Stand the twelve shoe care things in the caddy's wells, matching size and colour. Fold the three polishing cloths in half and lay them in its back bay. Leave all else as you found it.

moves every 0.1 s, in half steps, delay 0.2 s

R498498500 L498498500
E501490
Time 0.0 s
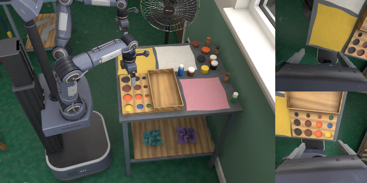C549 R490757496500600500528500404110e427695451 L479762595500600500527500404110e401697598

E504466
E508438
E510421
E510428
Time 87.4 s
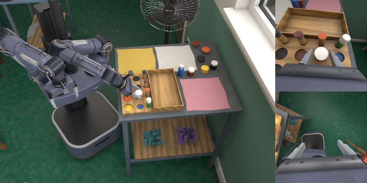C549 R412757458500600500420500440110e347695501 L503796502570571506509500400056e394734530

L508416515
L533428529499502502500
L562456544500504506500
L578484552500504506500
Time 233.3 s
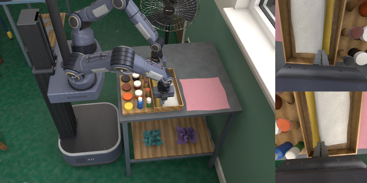C549 R534800487499600508600500509002e485686457 L528800541500600492400499491002e480684570

R486506500 L486508500
R492502501 L492504501
hold
hold
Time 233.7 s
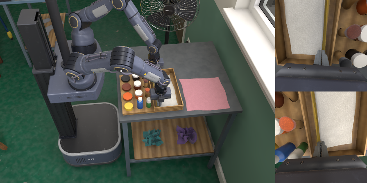C549 R531803487499600508600500509002e484686457 L525803541500600492400499491002e479684569

hold
R498498500500500498520 L498498504500500498520
hold
L498498502
hold
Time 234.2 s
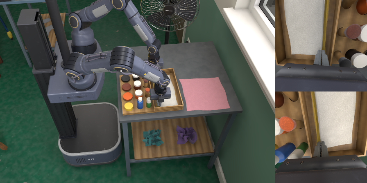C549 R531803487500600508600499509002e484686457 L524803541501600492400500491005e479684569

hold
hold
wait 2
R498478502 L498482502
R500456502 L498462502
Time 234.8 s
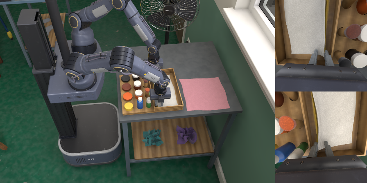C549 R531803487500600508600499509022e484686457 L525803541501600492400500491022e479684569

R500432504 L498438502
R500416504 L500424502
R497404506 L502414502e467458510
R496406514500502500500 L501412506500502500500
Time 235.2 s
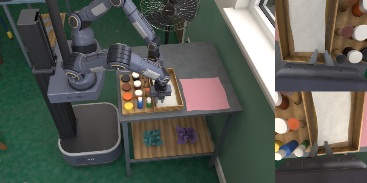C549 R531795487500600508600499509022e480681457 L525796541501600492400500491022e476679570

R485420539500510500500 L503418523500508500500
R472444565500518502500 L505434547500514502500
R464464584500524502500 L508454569500520502500
R461476590500526500500 L511470582500524500500
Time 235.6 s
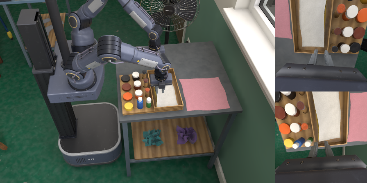C549 R530776490501600508600499506022e471671459 L525778543501600492400500494022e469670575

R459480594500526500500 L510480590500528500500
R459482590500526502500 L510482588500528500500
R459480594500526500500 L510480590500528500500
R459480590500526500500 L510480588500526500500e497498544
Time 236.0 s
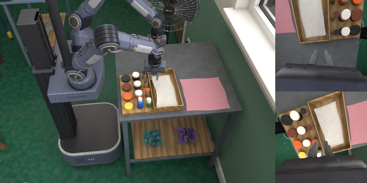C549 R522770509501600508599500487022e469666467 L528770559499600492401500511022e468667588

R459480594500526500500 L510478588500528500500
R459480590502526500500 L512478586502528500500
R462482582502524500500 L511482580502524500500
R468484571500522502500 L508484569500520500500
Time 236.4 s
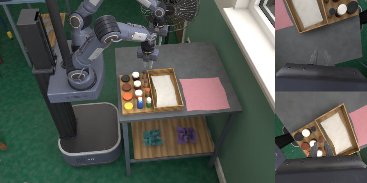C549 R514766529503600507595499468022e469663477 L531766578497600492405500531022e468666599

R475488556500516502500 L506488551500516500500
R481492540502512500500 L504490539500512500500
R490496519 L500494518500506498500
hold
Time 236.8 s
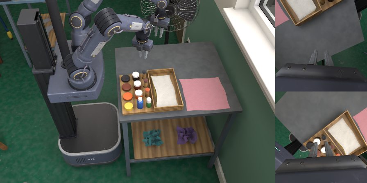C549 R508763545503600506589500454022e470661486 L534763593495600493411499546022e468667607

hold
hold
hold
hold
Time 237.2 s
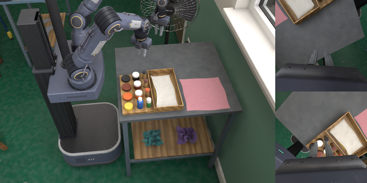C549 R507762548504600507587500451022e469661488 L534762596496600493413500549022e467667608

R498498498 L498500498
R498500496
L498498498
L498498498
R498498500
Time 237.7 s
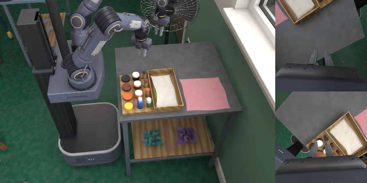C549 R507762547504600507588500452022e469661487 L534762595496600493412500548022e467667608

hold
B500498500
B499494501
B497488503
B495480504
B493473505
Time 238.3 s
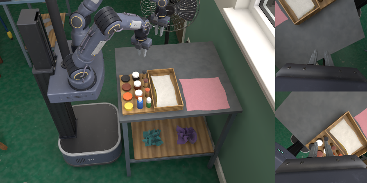C549 R507762547504600507588500452022e469661486 L534763595496600493412500548022e467667607

R499498496500500500500 B492467506
B491461508
R498500498 B490456509
B489450509
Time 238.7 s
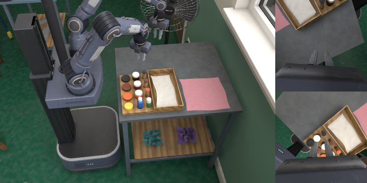C549 R505762537503600507588500453022e469661476 L531762585496600493412500547022e464667597

B488445510
B487442511
B485438512
B485435512
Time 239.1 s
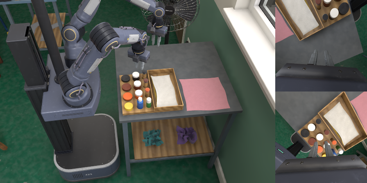C549 R503762518503600507590500455022e468661457 L528762567496600493410500545022e460667577

B484431513
B484430513
B484430513
B484429514
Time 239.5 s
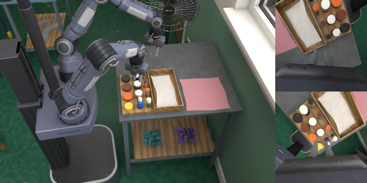C549 R500762494503600507591500459022e468661431 L523762544497600492409500541022e456667550

B484430514
B484430513
B485433512
B485433513
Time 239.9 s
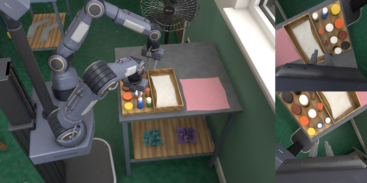C549 R498762466503600507593500463022e468661402 L519762517497600492407500537022e451667521

B485435513
B486440511
B487444510
B488448510
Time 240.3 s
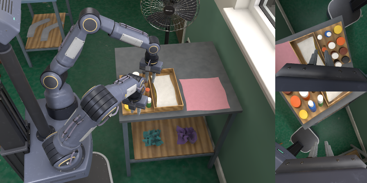C549 R498762440502600507594500466022e470661375 L517762492497600492406500534022e449667494

B489453509
B491459508
B492464507
B493471505
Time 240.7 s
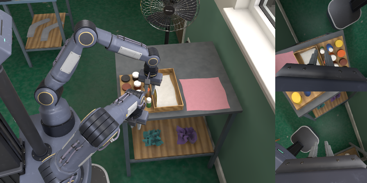C549 R498762418502600507595500469022e473661350 L515762470497600492405500531022e447667468

B494477504
B496485503
B498491502
B501496501
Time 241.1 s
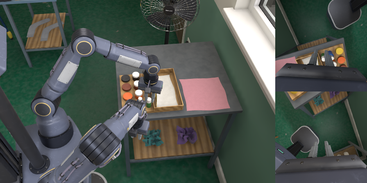C549 R498762408502600508596500471022e474661342 L515762460497600492404500529022e447667459

B506497503
B513494507
B521489511
B528484514
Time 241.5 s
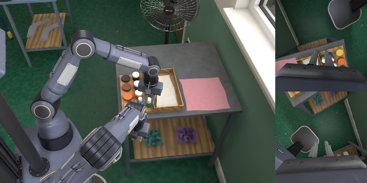C549 R499762406502600507596500471022e475661340 L515762459498600492404500529022e448667457

B535481518
B541478521
B547475524
B552473526
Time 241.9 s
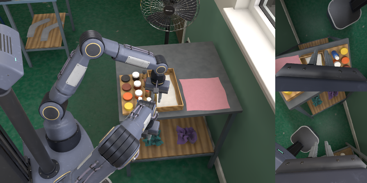C549 R511762408502600507597500475022e490661341 L525762461498600492403500525022e457667457

B556471529
B559469530
B563468532
B563468532
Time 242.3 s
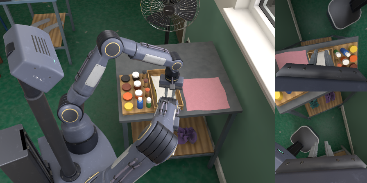C549 R533762413501600507599500483022e517661344 L543763467498600492401500517022e475667457

B562468532
B562467532
B560469530
B555471528
